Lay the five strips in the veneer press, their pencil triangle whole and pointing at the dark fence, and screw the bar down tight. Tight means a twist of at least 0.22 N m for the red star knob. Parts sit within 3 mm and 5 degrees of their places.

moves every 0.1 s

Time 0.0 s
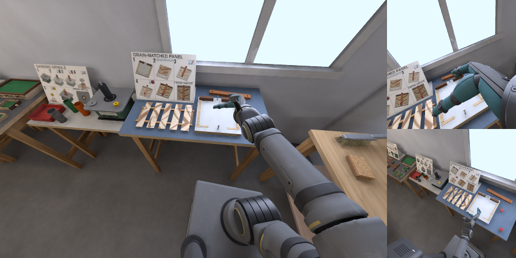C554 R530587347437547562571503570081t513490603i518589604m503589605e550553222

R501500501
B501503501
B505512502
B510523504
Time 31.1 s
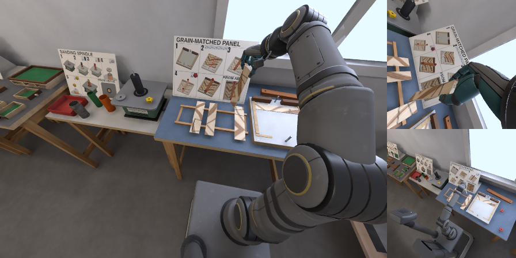C553 R555563368510598520464485592023t513514604i512563605m505536558e549542262

R551500495493522510500
R550500495493522510500
R551500495493521510500
R550500495493521510500t499505500
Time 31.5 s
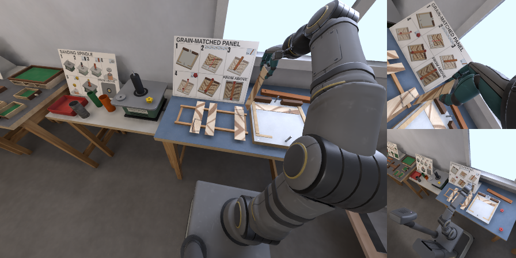C553 R571563366502599510489490599023t513514604i512563605m505536558e551542266

R547500495493521510500
R543500495493521510500
R537500496494518508500
R530500497495515507500
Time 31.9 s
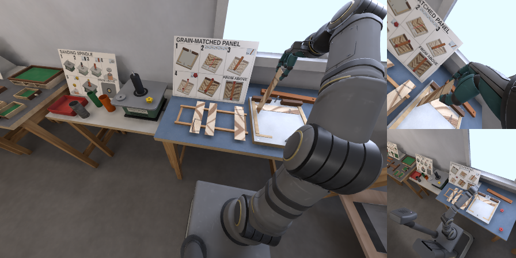C553 R585563365492600503512498599023t512514605i512563605m505536558e554544271

R523500498
R516500498
R510500499
hold
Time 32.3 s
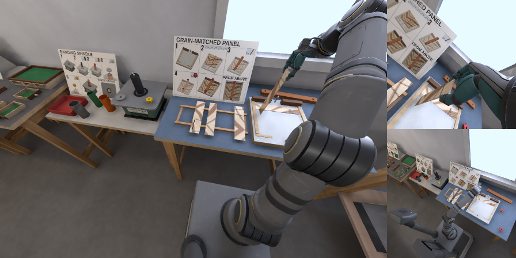C553 R590563364489599502518500598023t512514605i512563605m505536558e556545274

hold
hold
hold
hold
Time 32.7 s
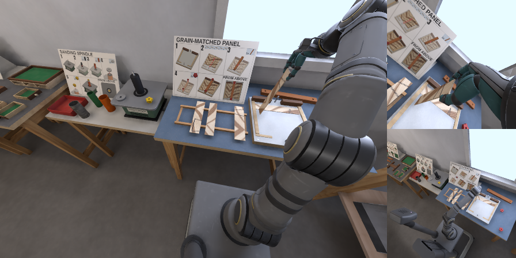C553 R590563364490599502518500598023t512514605i512563605m505536558e556545274

hold
hold
R510506498
R521512496
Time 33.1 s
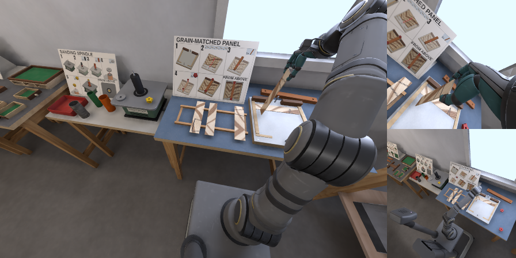C553 R591564364490599502518500598023t512514605i512563605m505536558e556545274

R535514493500500499500
R545513492499500496500
R554513490499500493500t501505499
R558515489498500489500
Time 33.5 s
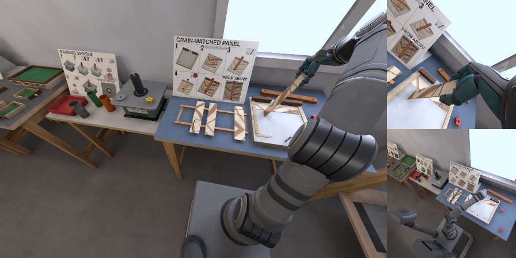C553 R606568361494600501518500598023t512514604i512563605m505536558e560547277

R559522489498500487500
R557528489497501486500
R552537490497501486500
R546543491497500486500
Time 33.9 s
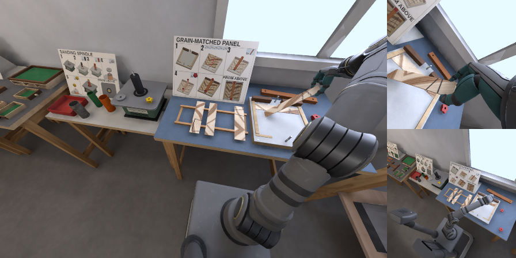C553 R625578357510600498518500598023t512514604i512563605m505536558e564549279

R534552494497500485500
R523558496498500485500
R511563498497500484500
R503564499497500485500
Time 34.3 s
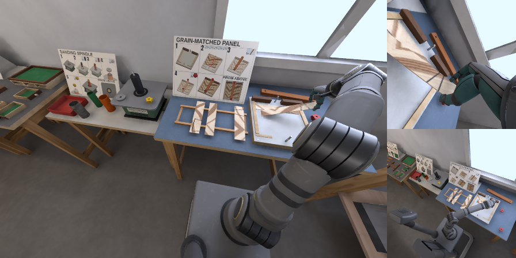C553 R633597356526596495518500598022t512515604i512563605m505536558e563548278

R498552500498500489500
R498537500
R498520500
R499510500500500499500
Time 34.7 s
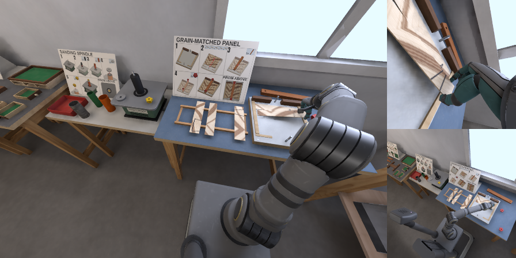C553 R633616355533594494519500598023t512514604i512563605m505536558e562555277

hold
hold
hold
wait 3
R500505501503498500500t501508499i501491498
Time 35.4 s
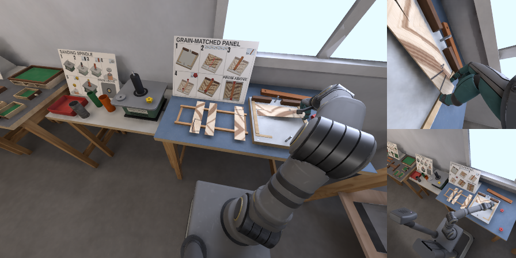C553 R633610356534594494518500598023t512514604i512563605m505536558e562548278

R499510501505498499500t501513498i502487497m500501498
R498512501505498499500m500500497
R497510501t501514498i502487498
R497508500t501515498m500500498
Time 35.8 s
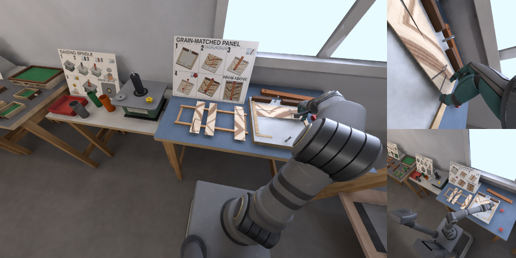C553 R632613356534594499516495599022t513515604i513562605m505537555e562548277

R498506500t501511498i501490498
R499504500t500503499i500496499m500501500
Rt500499500i500500499m500500501
Rt500498500i500501500
Rt500498500i500502500
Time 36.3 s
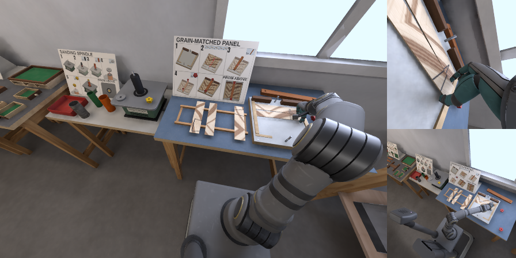C553 R632615356534594500516495599025t512513604i513564605m505537555e562548277

Rt500498500i500502500
Rt500496500i500504500
Ri500504500m500500502
Rt501498500m500500505
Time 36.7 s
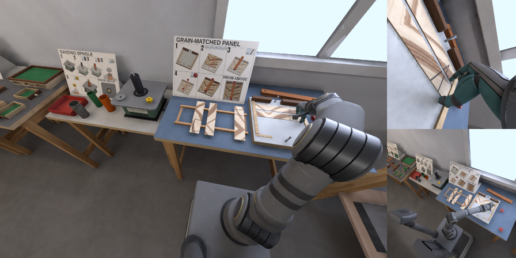C553 R632615356534594500516495599030t512510604i513567605m505537555e562548277

Ri500502500m500500505
R499499501m500500505
R491494502501500500500
R479489504503500499500
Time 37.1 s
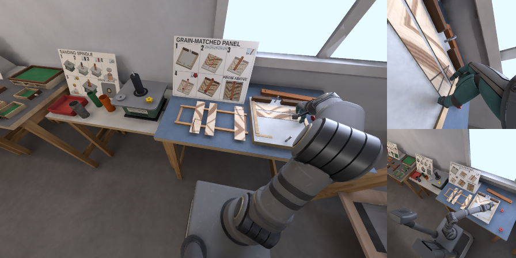C553 R631614357534594500516494599031t513509604i513569605m505537561e562547276

R462489506507501499500
R450493508509502499500
R448501509508501499500
R454508509506501499500
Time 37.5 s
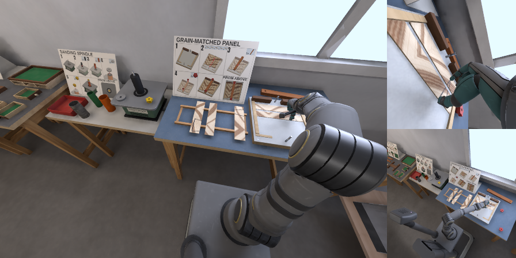C553 R617612359536593507517486597031t513509604i513569605m505537562e555544270

R471509510
R486506511502500500500
R497502513
R501501513
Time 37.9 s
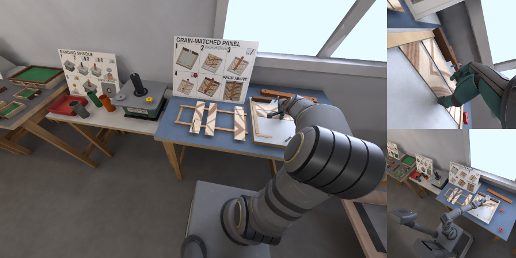C553 R610614362537593510518483597031t513509604i513569605m505537562e553544270

R502500514
R503500514
R503500514
R503500513
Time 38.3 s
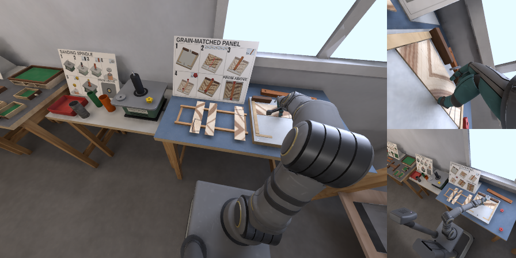C553 R611614367536593510518483597032t512508604i513569605m505537562e554545274

R502501509
Rt500501501
hold
hold
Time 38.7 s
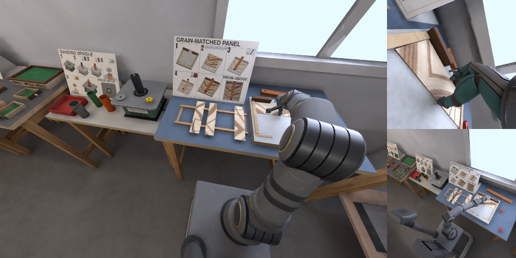C553 R611614369536593510518483597033t512508605i513569605m505537562e554546276

Rt501502500
hold
R498499499t501503500
R492495497
R481493496
R468493497t501501500
